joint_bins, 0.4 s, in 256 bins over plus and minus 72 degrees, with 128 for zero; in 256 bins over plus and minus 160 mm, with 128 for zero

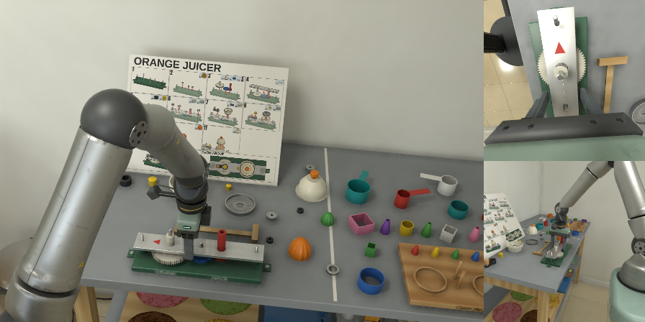R joints 38 28 14 116 -11 38 -106, 450 -199 57, 0 -1 -100, 100 0 0, 62. Torso joints 532. Base. Camera -473 -351 990, 81 4 -59, 9 -99 5

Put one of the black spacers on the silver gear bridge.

130 123 130 127 130 135 126 143 128 128 128 128
